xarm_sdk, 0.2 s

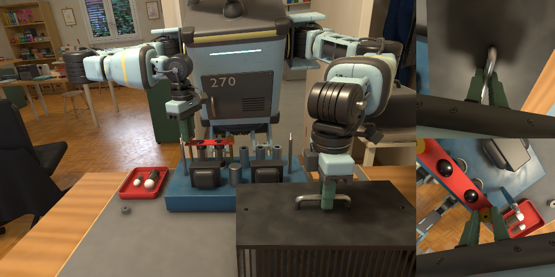R 365 -151 366, 0 0 -100, 89 -46 0, 20. L 637 179 330, 1 1 -100, 100 1 1, 11. Base. Camera 1102 20 691, -90 -14 -41, -11 99 -9
right.set_servo_cartesian([365.2, -150.7, 366.5, 180.0, -0.1, 62.6])
right.set_gripper_position(157)
left.set_servo_cartesian([637.1, 179.0, 330.1, 179.6, -0.4, 90.7])
left.set_gripper_position(88)
base.move(0.0, 0.0, 0.0)

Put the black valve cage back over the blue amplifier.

right.set_servo_cartesian([365.0, -150.9, 361.1, 180.0, -0.1, 62.6])
right.set_gripper_position(0)
left.set_servo_cartesian([637.0, 178.9, 330.6, 179.6, -0.5, 90.7])
left.set_gripper_position(0)
base.move(-0.1, 0.0, 0.0)
